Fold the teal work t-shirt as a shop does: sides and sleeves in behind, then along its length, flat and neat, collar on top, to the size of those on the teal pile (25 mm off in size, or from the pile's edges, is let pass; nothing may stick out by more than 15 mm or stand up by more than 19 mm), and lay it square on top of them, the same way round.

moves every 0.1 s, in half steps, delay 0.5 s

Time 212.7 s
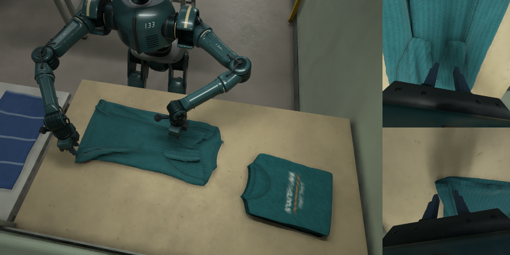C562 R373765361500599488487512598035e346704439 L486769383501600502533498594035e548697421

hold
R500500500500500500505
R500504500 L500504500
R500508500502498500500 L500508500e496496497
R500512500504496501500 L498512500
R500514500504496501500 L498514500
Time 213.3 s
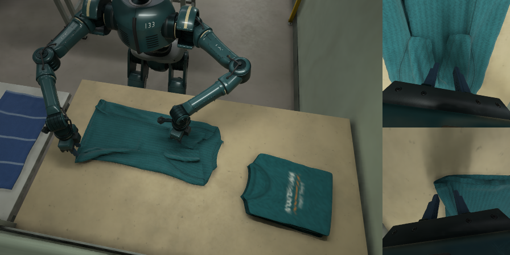C562 R373767361501599488494512599035e347705438 L488771381501600502541498591035e548699421

R498520500506494501500 L500518502
R498522500506494501500 L500518502
R500522500506494501500 L498518502
R500522502506494501500 L498518500
R500522502506494501500 L500518500
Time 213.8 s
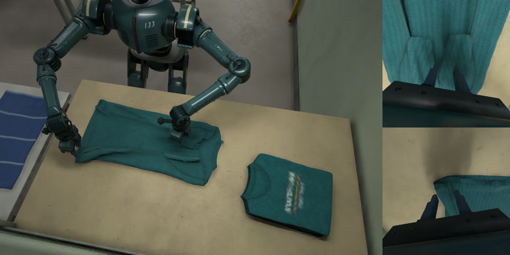C562 R373768361501599490492510599040e348705438 L488773380501600502541498591035e548698420

R500522502 L500516500
R500522500 L500514500
R500522500 L500514500
R500520500 L500512500
R500516500 L500510500
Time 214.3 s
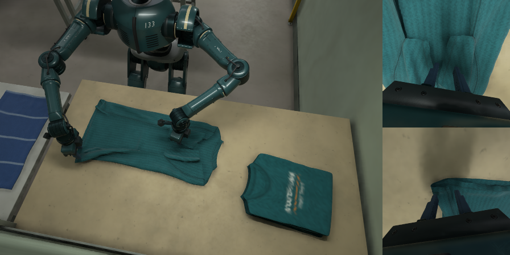C562 R373774361500600495487505599040e352708436 L488778381501600502541498591035e547700420

R500512500 L500506500
R500508500 L500504500
hold
R498502500
hold
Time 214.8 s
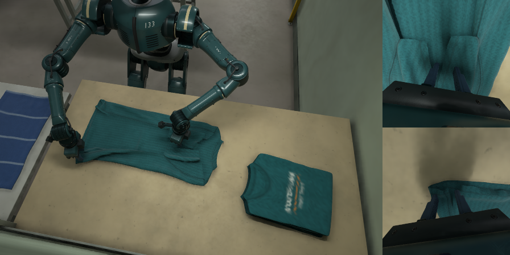C562 R373780361500600497485503599040e355711435 L488782381501600502541498591035e546702419

hold
hold
hold
R500496500500500500492 L501502504500500500485
R500490500 L503502507500500498500
R500488500 L505500509
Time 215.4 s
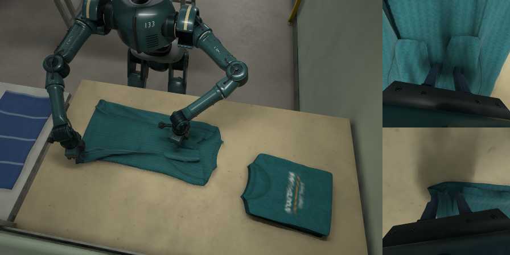C562 R373782361500600496485504599040e355712435 L488783381501600502541498591035e546702419

R500488498 L503500507502500500500
R501492494496500499503 L501502504502500500500
R503496492488500498500
R501498492486500498500
R501500492486500498500
R503504494490500498500
R500510498
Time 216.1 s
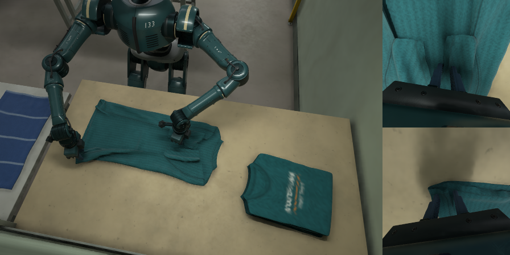C562 R373779361500600496485504599032e354711435 L489783382501600503541497591020e547702420

R500512500498500500500
R500512500496500499500
hold
R500502500
hold
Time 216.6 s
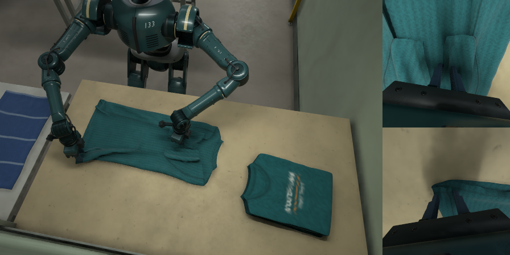C562 R373779359502599486485514598035e350711438 L489783383501600503541496591020e547702420

hold
hold
hold
hold
R499502504498500500490 L501500504500500500480
R499502508496498499490 L503500507
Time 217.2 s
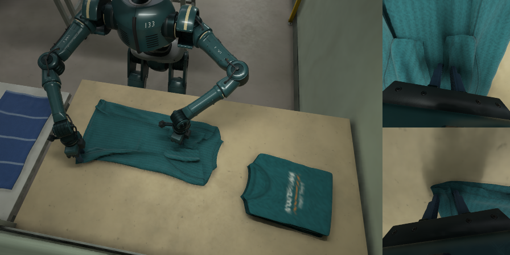C562 R373781359502599484485516598035e349712439 L489783383501600503541496591020e547702420

R498502510494498499490 L505500509498500500500
R499502508494500499490 L505500509
hold
R500502502500500500503
R500502500500500500500
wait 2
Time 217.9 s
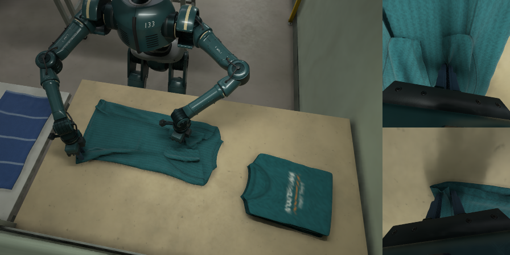C562 R373781361503598481485520597020e346712440 L489783384502600502541497591003e548702420

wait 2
R499500504500500500491
R499500508500500500491
R499500508500500500493
R499500506500500500495
R499500504
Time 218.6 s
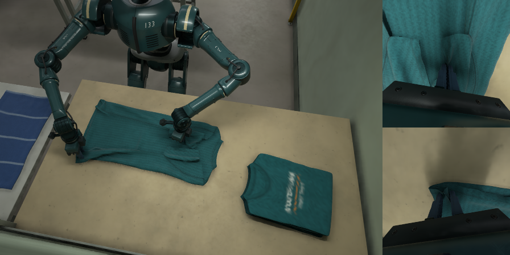C562 R373781361503598480485520597019e344712441 L490783384502600502541497591003e548702421

hold
hold
R500498502 L500498502
R499494504502502500500 L502494502500500502500
R499490504504504501500 L501490504
